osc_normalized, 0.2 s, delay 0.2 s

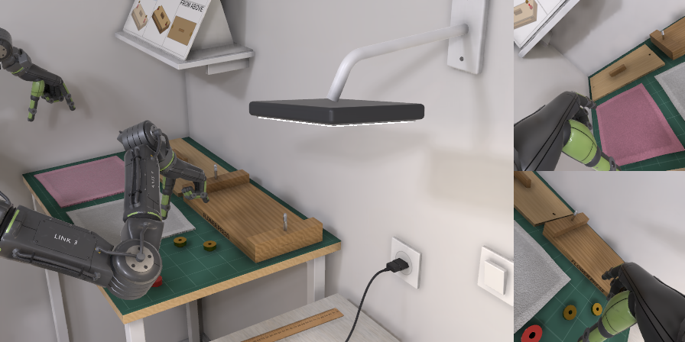R 537 -182 102, 0 0 -100, 100 0 0, 72, tips 15 -12 123, 15 105 124, 6 44 75, -10 40 66, -21 39 60. L 476 309 226, 0 0 -100, -100 0 0, 72, tips 15 12 123, 15 -105 124, 6 -43 75, -10 -40 66, -21 -39 59. Base. Camera -266 -1356 805, 60 69 -40, 75 -66 -3

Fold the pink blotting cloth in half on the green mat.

[-0.001, 0.066, -0.007, 0.030, -0.010, -0.014, -0.30, 0.001, 0.054, 0.012, -0.002, -0.095, 0.009, 0.000, 0.000, 0.000, 0.000, 0.000, 0.000, 0.000, 0.000, 0.000, 0.017, 0.010, -0.025, 0.000, 0.000, 0.000, -0.30, 0.000, -0.054, 0.012, 0.001, 0.095, 0.009, 0.000, 0.000, 0.000, 0.000, 0.000, 0.000, 0.000, 0.000, 0.000, 0.000, 0.000, 0.000]
